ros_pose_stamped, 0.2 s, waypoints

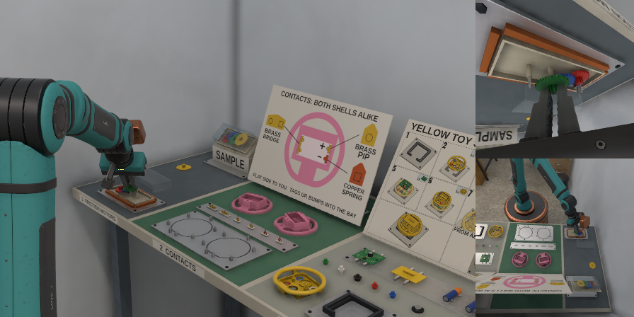R 542 606 850, 39 48 -79, -78 62 0, 8. Camera -145 -917 1513, 53 78 -34, 83 -56 1
pose: {position: {x: 0.5424, y: 0.6061, z: 0.8501}, orientation: {x: -0.411, y: 0.851, z: 0.140, w: 0.296}}
gripper: {position: 0.0078}

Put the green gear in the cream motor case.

pose: {position: {x: 0.5424, y: 0.6061, z: 0.8485}, orientation: {x: -0.411, y: 0.850, z: 0.142, w: 0.299}}
gripper: {position: 0.0000}
